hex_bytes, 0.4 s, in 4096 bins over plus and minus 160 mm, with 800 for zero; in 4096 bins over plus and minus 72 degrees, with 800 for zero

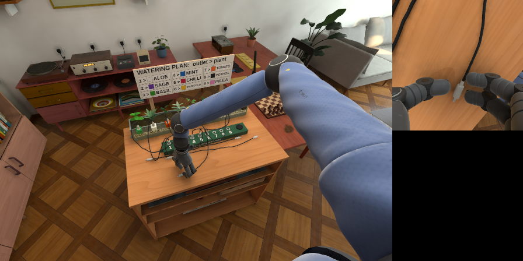R -73 894 528, -1 100 -2, 71 -1 -70, 22, tips 0 -23 159, 15 22 160, -15 22 160. Base. Camera 921, 0 73 68, 100 0 0

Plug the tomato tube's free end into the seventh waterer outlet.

7C285680380E7F799DDA5800800800800800800800800800800800800
